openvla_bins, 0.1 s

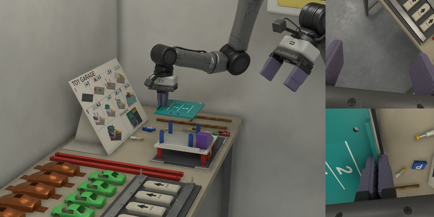R 0 -23 1788, -2 95 31, -95 -12 30, 3. L 286 -73 1208, -55 83 6, -36 -29 89, 94. Base. Camera 724, 2 -95 -31

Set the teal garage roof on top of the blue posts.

127 136 124 128 128 128 0 128 128 128 128 128 128 255 128 128 128
